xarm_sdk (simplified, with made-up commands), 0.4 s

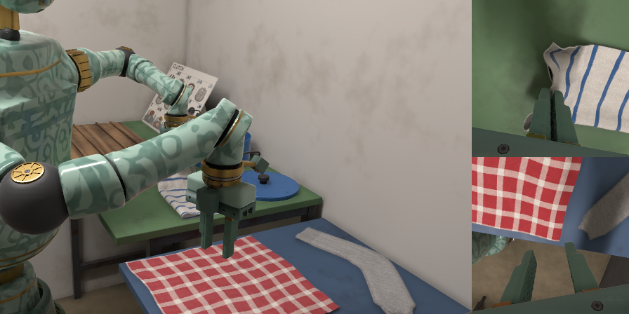R 569 -175 138, 0 0 -100, 90 -44 0, 36. L 332 378 64, 2 -3 -100, 61 -79 4, 3. Base. Camera 692 -869 537, -14 94 -32, 98 17 7
right.set_servo_cartesian([568.8, -174.8, 137.5, -179.8, -0.1, 64.1])
right.set_gripper_position(275)
left.set_servo_cartesian([332.0, 377.8, 63.7, 177.7, 0.0, 37.4])
left.set_gripper_position(22)
base.move(0.0, 0.0, 0.0)

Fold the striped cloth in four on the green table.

right.set_servo_cartesian([568.9, -174.6, 137.2, -179.8, -0.1, 64.1])
left.set_servo_cartesian([359.5, 343.1, 127.1, 179.8, 0.4, 37.4])
left.set_gripper_position(21)
base.move(-0.1, 0.0, 0.0)
